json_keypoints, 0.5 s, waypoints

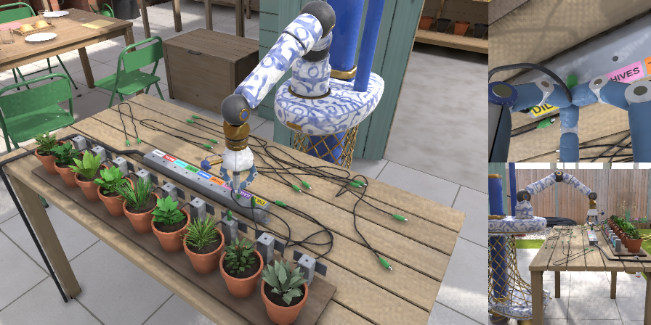R 608 83 72, 1 1 -100, -83 -56 -1, 0, tips 0 -5 131, 7 4 132, -8 4 132. Base. Camera 1224 580 736, -64 -50 -58, -60 80 -1
{"arm": {"points": [606.5, 81.6, 192.1, 616.0, 88.1, 72.2, 599.4, 77.0, 71.9], "thumb": [0.0, -5.1, 131.1], "index": [7.3, 4.4, 131.6], "middle": [-7.8, 4.2, 131.5]}, "base": [0.0, 0.0, 0.000]}

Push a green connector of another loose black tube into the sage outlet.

{"arm": {"points": [604.0, 82.1, 180.1, 616.5, 90.7, 60.2, 593.3, 75.2, 59.9], "thumb": [0.0, 8.5, 120.5], "index": [-13.8, -7.7, 112.4], "middle": [11.2, -6.0, 113.4]}, "base": [-0.1, 0.1, 0.000]}
